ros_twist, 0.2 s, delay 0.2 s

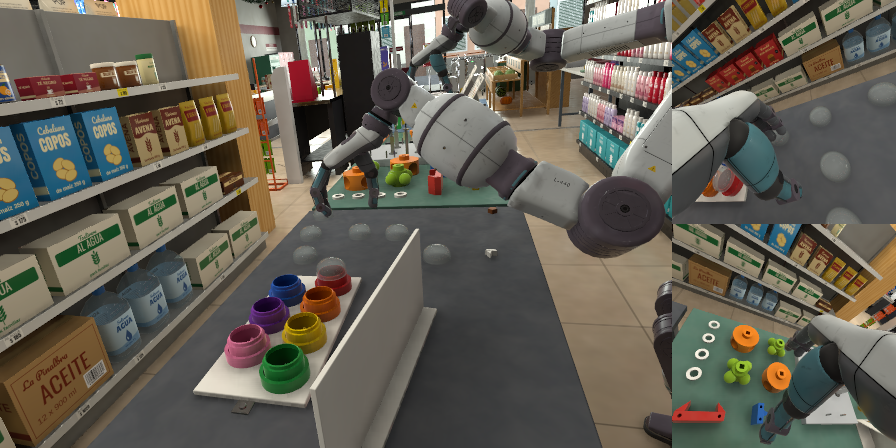R 763 58 272, 0 0 -100, 100 0 0, 119, tips 21 -14 152, 30 130 154, 6 130 155. L 717 586 105, 0 0 -100, -77 -63 0, 82, tips 21 -7 153, 30 -109 155, 5 -109 155. Base. Camera 179 1320 402, 58 -73 -35, -80 -58 -12

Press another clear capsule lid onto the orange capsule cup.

right_twist: {linear: {x: 0.000, y: 0.000, z: 0.000}, angular: {x: 0.00, y: 0.00, z: 0.00}}
right_gripper: {position: 0.119}
right_thumb: {thumb_x: 0.000, thumb_y: 0.000, thumb_z: 0.000}
right_index: {index_x: 0.000, index_y: 0.000, index_z: 0.000}
right_middle: {middle_x: 0.000, middle_y: 0.000, middle_z: 0.000}
left_twist: {linear: {x: 0.025, y: -0.068, z: -0.080}, angular: {x: 0.00, y: -0.01, z: 0.13}}
left_gripper: {position: 0.083}
left_thumb: {thumb_x: 0.000, thumb_y: 0.000, thumb_z: 0.000}
left_index: {index_x: 0.000, index_y: 0.000, index_z: 0.000}
left_middle: {middle_x: 0.000, middle_y: 0.000, middle_z: 0.000}
cmd_vel: {linear: {x: 0.000, y: 0.000}, angular: {z: 0.00}}
